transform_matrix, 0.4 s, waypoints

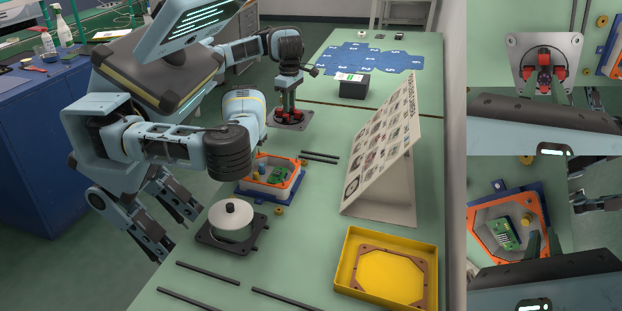R 337 7 69, 0 0 -100, -100 9 0, 16. L 399 272 131, 0 0 -100, -30 -95 0, 27. Base. Camera 668 -869 700, -33 77 -55, 93 35 -7
right matrix: -0.085 -0.996 0.000 0.337 -0.996 0.085 -0.002 0.007 0.002 0.000 -1.000 0.069; gripper: 0.016
left matrix: 0.953 -0.304 -0.002 0.399 -0.304 -0.953 0.002 0.272 -0.002 -0.002 -1.000 0.131; gripper: 0.027
base: 0.000 0.000 0.000

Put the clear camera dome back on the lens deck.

right matrix: -0.060 -0.998 -0.004 0.340 -0.998 0.060 0.002 -0.016 -0.002 0.005 -1.000 0.106; gripper: 0.046
left matrix: 0.952 -0.305 -0.001 0.404 -0.305 -0.952 0.002 0.225 -0.002 -0.002 -1.000 0.132; gripper: 0.000
